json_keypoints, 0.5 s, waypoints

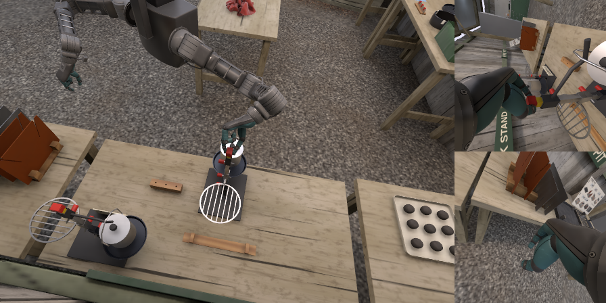R 464 -214 166, -12 -11 -99, 99 5 -12, 19, tips 15 23 124, 15 70 126, 6 43 74, -10 40 66. L 321 723 382, 62 35 -71, -51 86 -3, 6, tips 12 -32 124, 15 -60 125, 7 -45 63, -10 -43 56. Base. Camera 686 970 1063, -44 -31 -84, -66 75 7
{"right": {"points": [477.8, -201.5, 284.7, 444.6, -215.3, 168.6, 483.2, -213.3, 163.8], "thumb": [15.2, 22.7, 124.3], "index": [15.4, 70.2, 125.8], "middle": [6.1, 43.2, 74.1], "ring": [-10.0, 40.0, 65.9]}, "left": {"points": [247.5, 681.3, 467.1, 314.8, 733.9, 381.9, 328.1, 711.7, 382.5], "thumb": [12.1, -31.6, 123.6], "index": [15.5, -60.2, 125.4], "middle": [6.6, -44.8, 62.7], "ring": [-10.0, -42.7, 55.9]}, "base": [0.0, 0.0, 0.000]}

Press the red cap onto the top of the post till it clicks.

{"right": {"points": [476.6, -204.2, 284.9, 443.9, -218.0, 168.7, 482.5, -215.9, 164.1], "thumb": [15.0, 22.8, 124.3], "index": [15.2, 69.9, 125.8], "middle": [6.0, 43.2, 74.2], "ring": [-10.0, 40.1, 65.5]}, "left": {"points": [248.9, 680.6, 451.9, 315.8, 730.5, 365.0, 326.0, 713.3, 365.4], "thumb": [19.3, -66.6, 106.6], "index": [23.4, -24.6, 106.0], "middle": [6.6, -44.8, 62.2]}, "base": [-0.1, 0.2, 0.000]}
